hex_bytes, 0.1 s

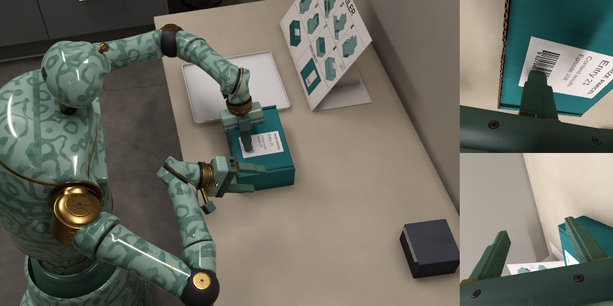R 39 1320 954, 92 35 17, -34 94 -5, 70. L 24 1394 1122, 16 95 -28, 97 -10 22, 0. Base. Camera 1483, -1 79 62, 100 2 0

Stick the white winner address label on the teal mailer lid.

8008008008008008005CE7EF81973580A7F77FBD94800800800
